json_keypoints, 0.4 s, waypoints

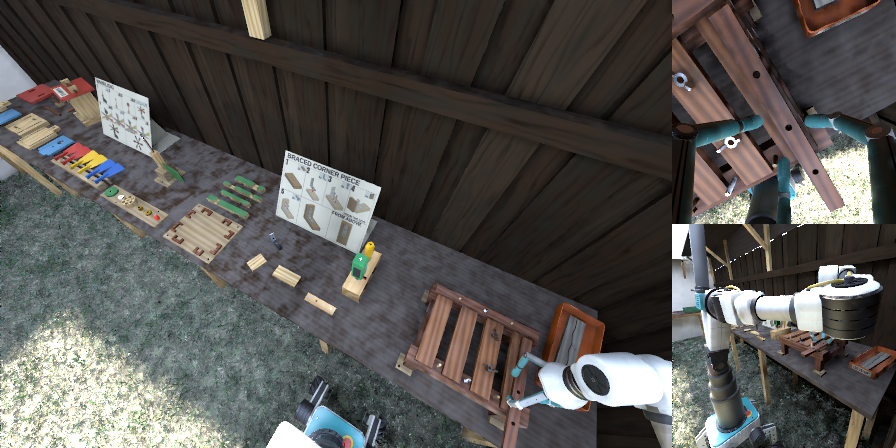R 435 -362 164, 0 0 -100, -87 -49 0, 58, tips 0 -35 200, 30 17 200, -31 18 199. Base. Camera 158 26 988, 50 29 -82, 50 -87 -1
{"arm": {"points": [435.4, -362.5, 283.6, 469.4, -343.4, 163.6, 401.6, -381.4, 163.6], "thumb": [0.0, -35.2, 199.8], "index": [30.4, 17.3, 199.6], "middle": [-30.7, 18.0, 199.3]}, "base": [0.0, 0.0, 0.000]}

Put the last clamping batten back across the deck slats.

{"arm": {"points": [434.6, -362.3, 260.1, 468.6, -343.2, 140.2, 401.2, -381.1, 140.1], "thumb": [0.0, -35.3, 199.8], "index": [30.7, 17.8, 200.1], "middle": [-29.9, 17.4, 199.4]}, "base": [0.1, 0.1, 0.000]}
